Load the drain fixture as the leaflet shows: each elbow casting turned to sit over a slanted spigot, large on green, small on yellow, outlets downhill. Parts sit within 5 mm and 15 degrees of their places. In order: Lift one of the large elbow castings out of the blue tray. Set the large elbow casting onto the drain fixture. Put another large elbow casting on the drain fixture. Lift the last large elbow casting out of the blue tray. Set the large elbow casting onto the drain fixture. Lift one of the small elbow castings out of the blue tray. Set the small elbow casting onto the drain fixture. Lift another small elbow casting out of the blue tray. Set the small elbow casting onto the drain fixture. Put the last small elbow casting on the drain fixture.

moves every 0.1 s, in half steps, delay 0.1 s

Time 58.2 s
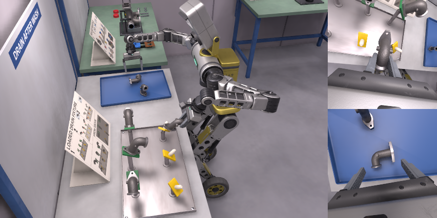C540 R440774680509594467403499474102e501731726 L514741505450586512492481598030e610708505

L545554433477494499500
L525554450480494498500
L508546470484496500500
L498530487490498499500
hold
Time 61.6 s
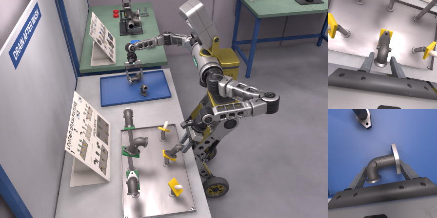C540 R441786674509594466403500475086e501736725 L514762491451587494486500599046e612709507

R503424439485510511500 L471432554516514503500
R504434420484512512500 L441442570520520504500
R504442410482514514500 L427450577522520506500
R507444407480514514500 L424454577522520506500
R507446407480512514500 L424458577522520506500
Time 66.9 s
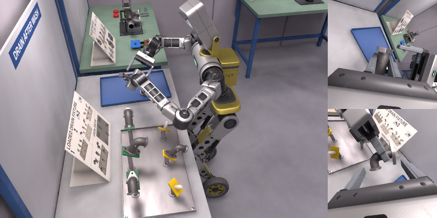C540 R453728600452555432414457526087e481730702 L444731591463551578551441563029e514726501

R520528577527476494500 L534510431481506494500
R516540576527474494500 L541512414477508493500
R512546574527474494500 L548516404475510492500
R509550572527476494500 L550518398474510490500
R509554569527476494500 L552516396473510492500
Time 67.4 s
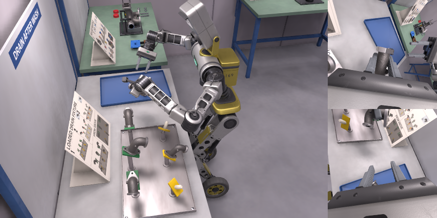C540 R459737622471574439409459494047e492728719 L455735569471567568552451570029e528723492

R507558565527476494500 L550516395473510492500e552480477
R504562562528476495500 L550518395471510490500e548480481
R503564554527478494500 L550518395472508489500
R501562544524480494500 L552516393472508489500
R502556528520482496500 L550516392473510492500
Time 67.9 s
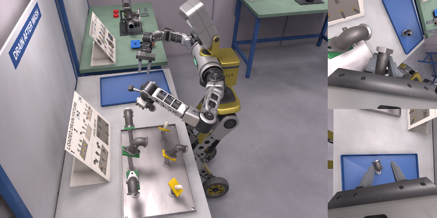C540 R460752637485587453411467468047e497729724 L467739544481583553555464576029e539719488

R499542513515488498500 L550516392473510492500
R499528501510492498500 L550518392471510490500
L550516392471510490500
L552516393471508490500
L550516392472508489500
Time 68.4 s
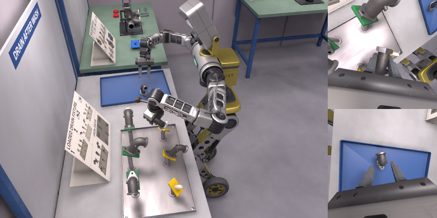C540 R460762640492592462415474455047e497731723 L480744515492595531560480578029e551718485

L550516392472510489500
R500500500 L550516392471510490500
L550516392471510490500
L549516391471508490500
L549516391471508490500
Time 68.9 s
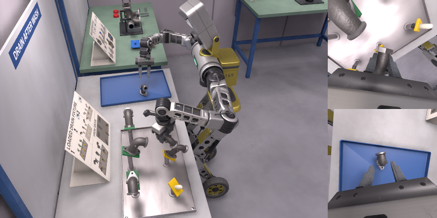C540 R460761640492592462415474455047e497731723 L494749484502600504566496575029e563717485

L549514391471510490500
L549516391473510492500
L549516391473508492500
L549518391471508490500e527500503
L547518392470510489500e523502501
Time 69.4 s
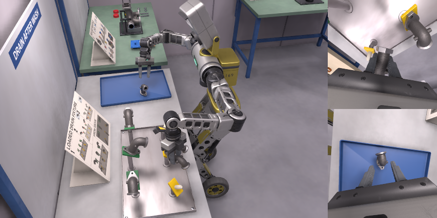C540 R460761640492592462415474455047e497731723 L506753458508598482571507570029e570715485

L542518398471510490500e519500503
L538518406474508493500
L529522425480506493500
L517524448484504494500
L507518471487504497500
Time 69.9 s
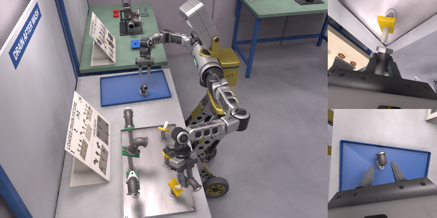C540 R460761640492592462415474455047e497732723 L516760431513590458577517561029e574715486

L503508487
hold
L500498500
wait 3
L499496501
hold
hold
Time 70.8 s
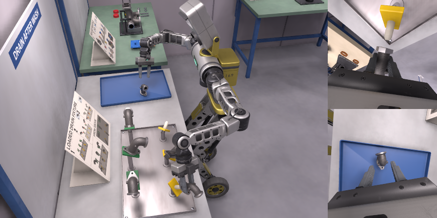C540 R460761640492592462415474455047e497732723 L517762429513588454578519559029e574715486

hold
R499522492501500501500 L496504507
R499544483 L488512513
R497552479 L485518516
R496550480 L487516515501500499500
R497544482 L487516515
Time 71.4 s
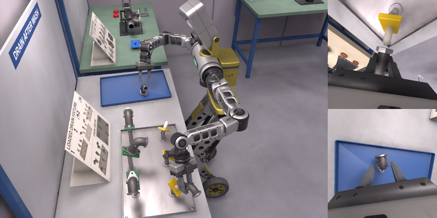C540 R460769637492592463415474455047e496735721 L515764431513588454579519559029e573715486

R498536485 L484518515
R498524490 L481522518
R498516496500500500460 L481522518
R500508497500500500460 L484518515
R500502500500500500460 L488514513
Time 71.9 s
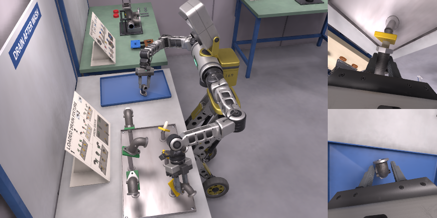C540 R459777634492592463415474455047e495739718 L510770435513588455578518559029e570716485

R500500500500500500490 L492506509
R501500501500500500490 L496500504
R501500501500500500490
hold
hold
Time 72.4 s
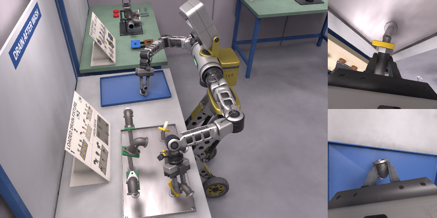C540 R459778634492592463415474455029e495739718 L509773436514588455578518559029e569717485

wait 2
L499498501500500500517
hold
L500498503
hold
R500490500 L500490503
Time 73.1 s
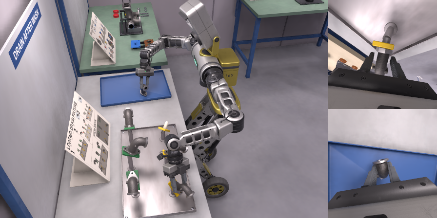C540 R459778634492592463415474455029e495739718 L508772437513588455579518559046e569717485

R500470500 L496476510
R500450497500496503500 L494456522
R504438493499488507500 L492438530
R513442482499480510500 L491426532
R522456469501472514500 L490422529500502500500
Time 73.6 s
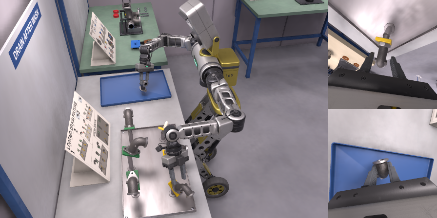C540 R460767633491592462418472450029e493736718 L507761442513588455578519559046e569716485

R529468459501466517500 L493432520
R531474456500464518500 L497448513
R533478454500466516500e478492473 L498466509
R533482454500466516500e478490473
R533484454501464517500
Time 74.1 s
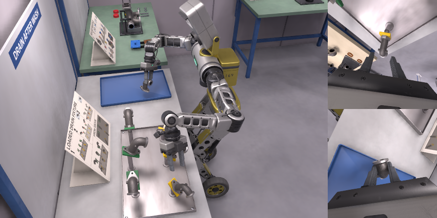C540 R468760621490591460442462428029e488733711 L505747446513588455579519558046e567716485

R534484453500464518500
R532486451498466517500
R534488453500466516500 L500500500
R534488453501466517500
R532488451501466517500
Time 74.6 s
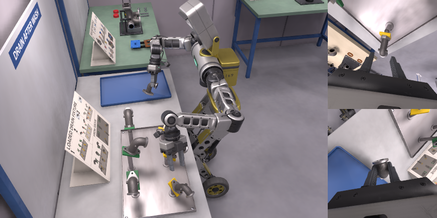C540 R477757609489589456476455414029e482732702 L505747446513588455579519558046e567716485

R534488453501464517500
R534490453498464517500
R535492451498466517500
R534492450501466517500
R532492451501466517500
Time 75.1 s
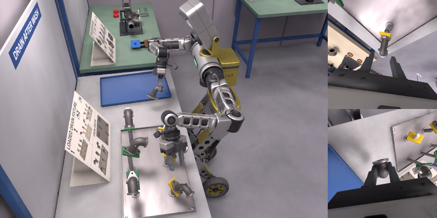C540 R486755595490588453512454412029e476730689 L505747446513588455579519558046e567716485

R532492451498466517500
R532494451498466517500
R532494451501464517500
R532496451501464517500
R532496451498466517500
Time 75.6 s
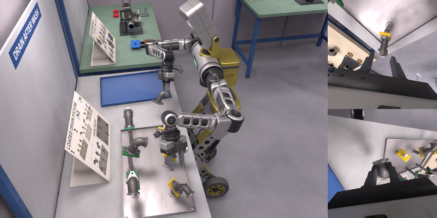C540 R494754582492587451547460421029e474727674 L505747446513588455579519559046e567716485

R532498448498466517500
R531498450500466518500
R529500449501466517500
R529502449500466516500
R524506452500466516500
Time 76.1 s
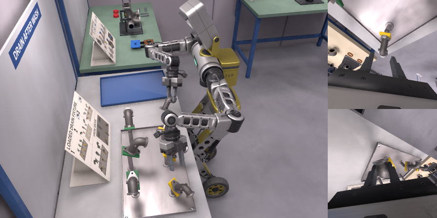C540 R503754568495586449575470441029e474724660 L506747446513588455579519559046e567716485

R518508455500470516500
R510510461499476513500
R503510473499480510500
R499508486499488507500
R500502494
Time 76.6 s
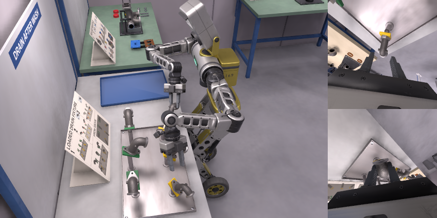C540 R506757558497586449590479461029e476722650 L505747446513588455579519559046e567716485

hold
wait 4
L501500499
hold
L500502500
hold
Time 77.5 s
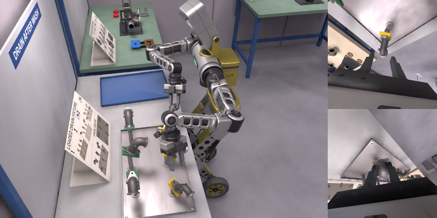C540 R506757557497586449590480461029e476723649 L506747446513588455579519558046e567716485

L500500500
hold
R497506492497498500500
R492514485
R490518484
R490516484
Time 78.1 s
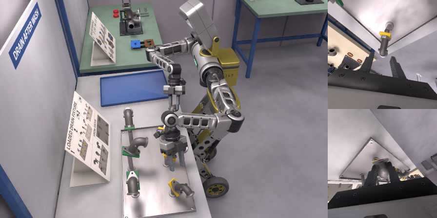C540 R505759556498585448590479462029e476724649 L506747446513588455579519558046e567716485

R490516484
R489520482
R487522481
R487520481
R489518482
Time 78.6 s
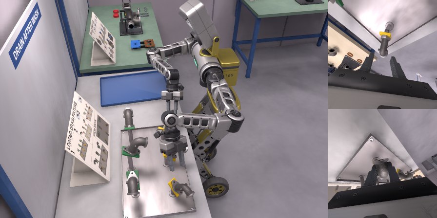C540 R502765550498585448590479462029e478727646 L506747446513588455579519558046e567716485

R491516486
R494508492
hold
hold
hold
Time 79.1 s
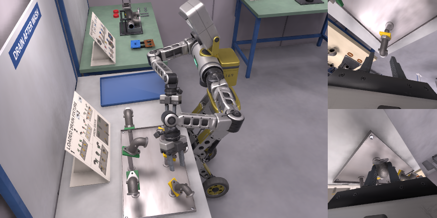C540 R500768548498585448590479462029e478728644 L506747446513588455579519558046e567716485

R499500499500500500518
hold
hold
hold
R500494506
R501480514
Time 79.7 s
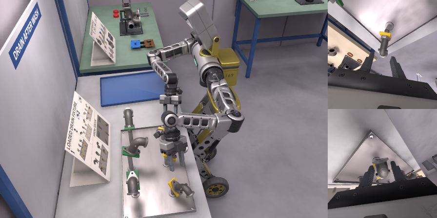C540 R500768548498585448590479462047e478728644 L506747446513588455579519559046e567716485

R501462523
R502446531
R502434537
R501422535e493468520
R502416531 Le501500499
